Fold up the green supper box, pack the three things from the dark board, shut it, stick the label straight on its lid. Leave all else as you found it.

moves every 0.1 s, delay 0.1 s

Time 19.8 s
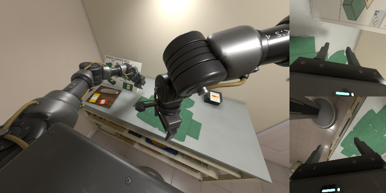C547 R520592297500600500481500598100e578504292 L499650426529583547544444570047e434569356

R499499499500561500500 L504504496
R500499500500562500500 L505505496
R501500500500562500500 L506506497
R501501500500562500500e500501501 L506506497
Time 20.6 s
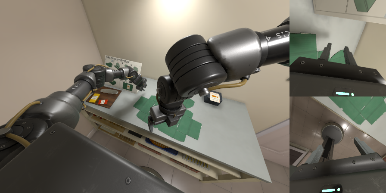C547 R523595300500600502596499529100e580503291 L503654424530583548544444570041e438572356

R543536532508512500500e530525504 L506506498
R542536532508512500500e529525503 L506506497
R541536532509512500500e529526502 L505505496
R540535531509512500500 L504504496
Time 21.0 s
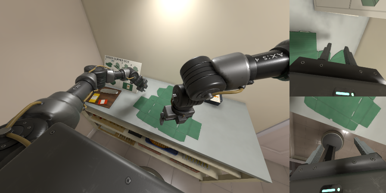C547 R538609311501599511599497512100e589512293 L504656423529583548544444570041e438573355

R540535531509512500500 L504505497
R541535532509512500500 L504506497
R541536532509512500500e528537498 L505507498
R541536532509512500500 L504506498
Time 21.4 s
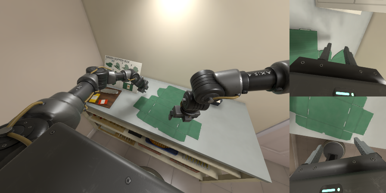C547 R553622323504597522600497496100e601524294 L506659422529583548544444570041e440575356

R541536531508512500500 L503506498
R541534531508512500500 L502505498
R541535532509512500500 L502507498
R541535532509512500500 L501507499
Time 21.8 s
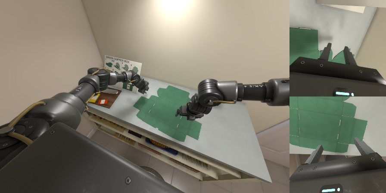C547 R571637337508594532598499478100e612540291 L508661422530583548544444570041e441576355

R541535532509512500500 L501508499
R541534532509512500500 L500507500
R540534532509512500500e508529495 L500507499
R541534532509512500500 L500507500
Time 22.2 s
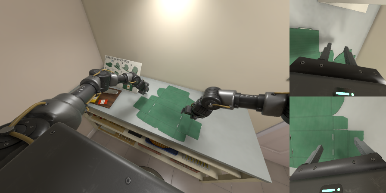C547 R586651348514591540593502463100e616553289 L508664421529583548544444570041e442578354

R539535531508512500500 L500507500
R532541525507510500500 L500508500
R521543517505506500500 L500508499
R510531508503503500500
